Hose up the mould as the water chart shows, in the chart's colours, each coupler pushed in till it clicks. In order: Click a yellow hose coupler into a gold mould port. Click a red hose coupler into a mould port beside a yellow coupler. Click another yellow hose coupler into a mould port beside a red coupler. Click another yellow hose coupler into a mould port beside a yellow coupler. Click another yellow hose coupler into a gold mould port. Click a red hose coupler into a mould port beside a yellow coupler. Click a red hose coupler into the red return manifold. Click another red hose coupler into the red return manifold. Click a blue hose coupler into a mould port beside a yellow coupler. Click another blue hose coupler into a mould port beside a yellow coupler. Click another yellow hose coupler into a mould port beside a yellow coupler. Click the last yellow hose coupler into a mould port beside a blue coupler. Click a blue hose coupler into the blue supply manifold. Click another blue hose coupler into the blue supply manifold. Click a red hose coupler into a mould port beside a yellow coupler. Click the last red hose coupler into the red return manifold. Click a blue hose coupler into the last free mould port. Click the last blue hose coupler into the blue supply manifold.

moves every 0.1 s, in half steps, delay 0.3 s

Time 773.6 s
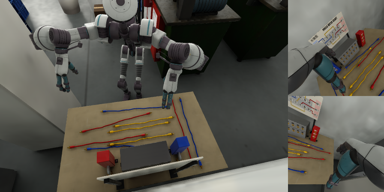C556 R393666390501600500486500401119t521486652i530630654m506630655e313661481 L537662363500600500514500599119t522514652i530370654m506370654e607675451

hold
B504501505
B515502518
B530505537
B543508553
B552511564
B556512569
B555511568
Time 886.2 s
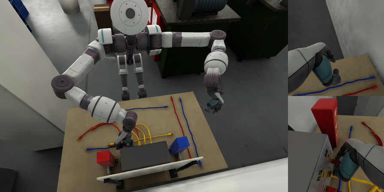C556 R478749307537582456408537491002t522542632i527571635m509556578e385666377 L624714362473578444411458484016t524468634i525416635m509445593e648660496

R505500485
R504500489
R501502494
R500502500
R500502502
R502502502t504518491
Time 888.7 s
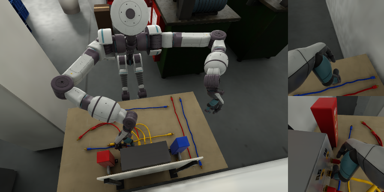C556 R478750308537582456408537491017t524532633i526584635m509554592e385666377 L624715361473579444411458484016t524468634i525416635m509445593e648660496

R495492503
R492482511e491486504
R488472522e482478509
R479462537500502500500e473474513
R470456549500504502500
R450464558501510506500
R430472558500518508500
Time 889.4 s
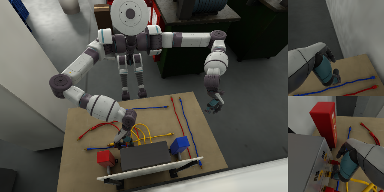C556 R476747310537582456408537491017t524532633i525584635m509554593e382664378 L624715361473579444411458484016t524468634i525416635m509445593e648660496

R406488553500526512500
R390500544499532516500e455492524
R379508536501538518500e457496522
R374510533503540519500e457500524
R374510533505540519500e454506526
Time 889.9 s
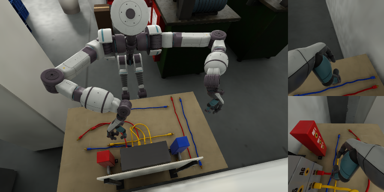C556 R461738324527583452405532502017t524532633i525584635m509554593e371659384 L624715361473579444411458484016t524468634i525416635m509445593e648660496

R374510533506540522500e463490525 Le500500500
R374514533506540520500e469478525 Le500502500
R374512531506540520500e464484528
R381520528509538518500e465502526
R393532527509534516500
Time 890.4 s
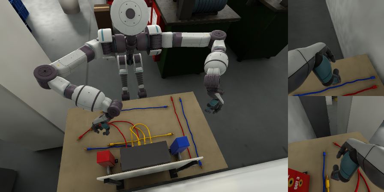C556 R429741333498586449407517533017t524532633i525584635m509554593e359659391 L624715361473579444411458484016t524468634i525416635m509445593e648660496

R415540520508528514500
R441544513506520509500
R466540508503512507500
R487532504
R498520502
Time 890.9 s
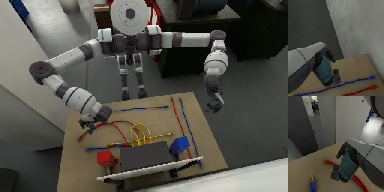C556 R401746340474587458419504558017t524532633i525584635m509554593e350659398 L624715361473579444411458484016t524468634i525416635m509445593e648660496

R500510500
hold
hold
hold
R495504493
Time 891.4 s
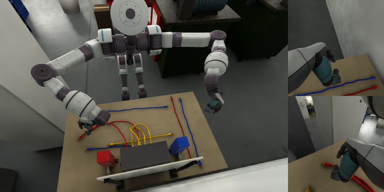C556 R395754341467586461423500564017t524532633i525584635m509554593e350663397 L624715361473579444411458484016t524468634i525416635m509445593e648660496

R487510485500498500500
R476520477
R467526469500498500500
R469530470500498500500
R476532475
R487534485e507508493
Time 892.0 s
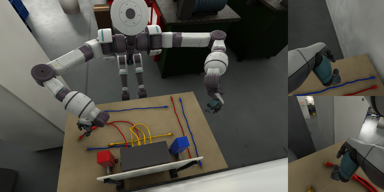C556 R392756339468586461423500564017t524532633i525584635m509554593e349664398 L624715361473579444411458484016t524468634i525416635m509445593e648660496

R495534495
R500524500
R500516500
R498508500
hold
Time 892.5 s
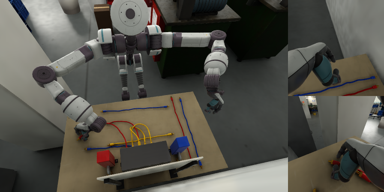C556 R387764333468586461422500563017t524532633i525584635m509554593e350667397 L624715361473579444411458484016t524468634i525416635m509445593e648661496

hold
hold
R498500498t499503500i500497500
R498498498t499505500i500495500
R498496498i501495500
Rt500503500i501495500
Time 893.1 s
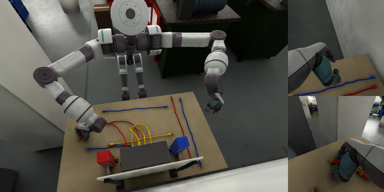C556 R387766333468586461422500563017t525532633i525584635m509554593e350668397 L624715361473579444411458484016t524468634i525416635m509445593e648661496

Ri500495500
Rt500501500i500495500
Rt500502500i500495500
Rt500503500i500495500
Rt500504500i501495500
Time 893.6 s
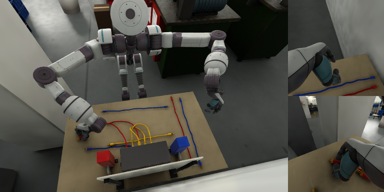C556 R387766333468586461422500563008t524537633i526576635m509554593e350668397 L624715361473579444411458484016t524468634i525416635m509445593e648661496

Rt501503499i501497499
Rt501510495i502491494m500500497
Rt502517491i503484490m500499496
R500494500t502519490i503483489m500500496
R502484500500498500500t503520491i504481489m500500496
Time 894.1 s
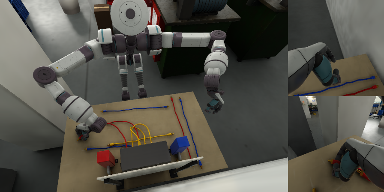C556 R387766333468586461422500563003t524539634i527571636m509554593e350667397 L624715361473579444411458484016t524468634i525416635m509445593e648661496

R508470500500496498500m500500496
R519460497500492498500m500500496
R542452494498482498500m500500496
R567450488499472496500
R595452483497462493500m500500496e521468486
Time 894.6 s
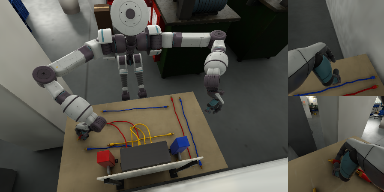C556 R387763333469587461421500562001t524542633i527571635m509554586e350666397 L624715361473579444411458484016t524468634i525416635m509445593e648661496

R612456480498454491500e528466483
R622458478498448489500e534464480
R622464478500448490500m500501498
R619466474500448490500
R610474470502452490500
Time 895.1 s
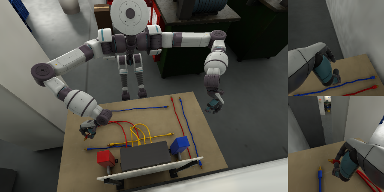C556 R404752330482587454410504543001t524542633i527571636m509554581e353659395 L624715361473579444411458484016t524468634i525416635m509445593e648660496

R593488463501462492500
R570506454501474494500
R545522447501484496500e535506478
R523528445e530506481
R509526453e521512486
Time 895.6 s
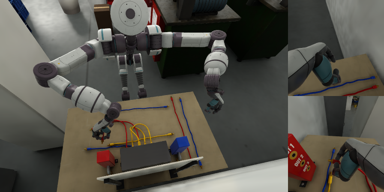C556 R435743323510588453401511501001t524542633i527571636m509555578e362654390 L624715361473579444411458484016t524468634i525416635m509445593e648660496

R505518464e516512489
R503510476
R501504486
hold
R500500498
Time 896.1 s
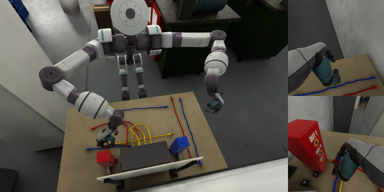C556 R444749311516588455401513491001t524542633i527571636m509555578e370656385 L624715361473579444411458484016t524468634i525416635m509445593e648660496

hold
hold
R501498494500494500500
R501496486500492500500
R501496484500494500500
R500498488
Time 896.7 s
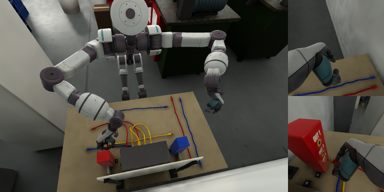C556 R444749308516588454401514491001t524542633i527571636m509555578e371657384 L624715361473579444411458484016t524468634i525416635m509445593e648660496

R501502492
R499504496
R498506498
R498506498
R501502496
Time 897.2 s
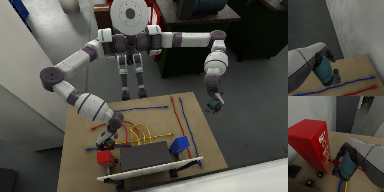C556 R445749305518588455402514487001t524542633i527571636m509555578e371657384 L624715361473579444411458484016t524468634i525416635m509445593e648660496

R501498494
R501498492
R501498494
hold
R501498496
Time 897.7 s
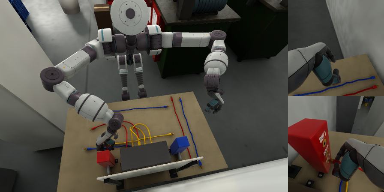C556 R445749305518587455402514487001t524542633i527571636m509555578e371657384 L624715361473579444411458484016t524468634i525416635m509445593e648660496

hold
hold
R502500490
R503500484
R504500480
R504500480
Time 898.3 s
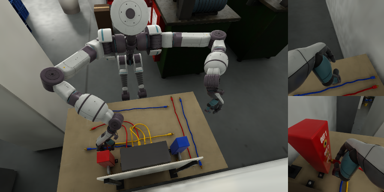C556 R445749304518588455402514487001t524542633i527571636m509555578e371657384 L624715361473579444411458484016t524468634i525416635m509445593e648660496

R504496478
R504494478
R504498478
R504502480
R501504484
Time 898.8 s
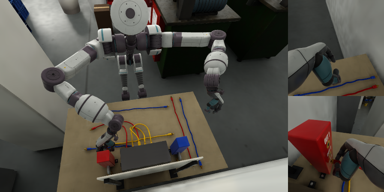C556 R445749302518588455402514487001t521542632i527571636m509555578e372658383 L624714362473579444411458484016t524468634i525416635m509445593e648660496

R499508484
R501508484
hold
R505504485
R505500487
